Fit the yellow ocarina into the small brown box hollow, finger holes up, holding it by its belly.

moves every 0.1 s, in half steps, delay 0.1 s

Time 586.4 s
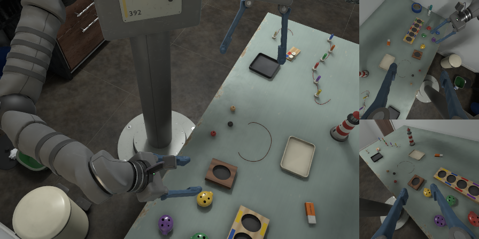C558 R512674316568568528536503407065e401647347 L546625373487587452402496519124e623610428

R546620480493460503500
R539608490493466503500
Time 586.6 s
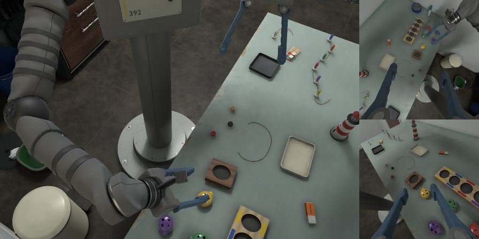C558 R516684313563569535547502412065e410647346 L546625373487587452402496519124e623610428

R531586499493472503500
R523566505493480503500
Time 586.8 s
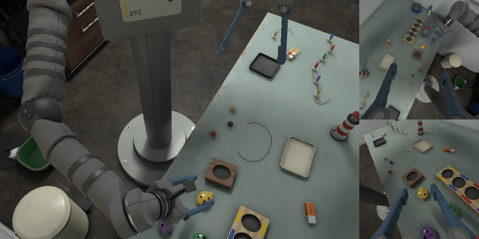C558 R519693313559569541555501417065e419646345 L546625373487587452402496519124e623610428

R515542506496486501500
hold
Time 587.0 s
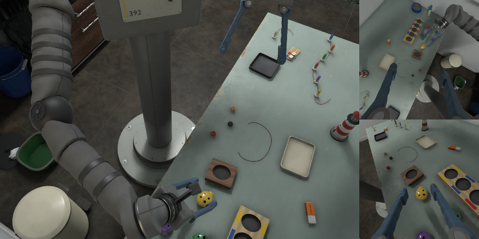C558 R521698313557570543560500420065e426646345 L546625373487587452402496519124e623610428

hold
hold
